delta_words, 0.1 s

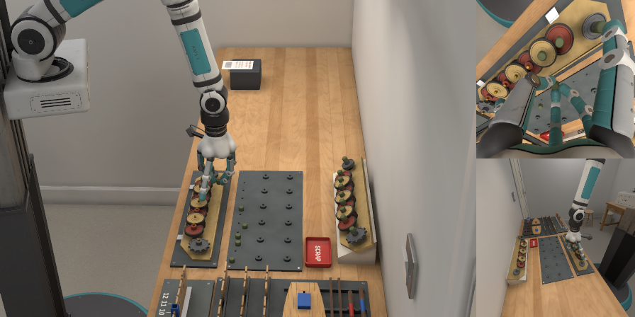R -94 1096 1693, 0 100 0, 100 0 -8, 11, tips 0 -14 147, 99 -32 140, 8 11 146, -8 12 147, -102 -33 138. Base. Camera 1173, -2 52 85, 100 4 0

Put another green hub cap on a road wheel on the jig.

R left 40 down 2 near 16 tipaway 0 close 11t500504498i499500500m498498498r502496498l497499498 B500500500
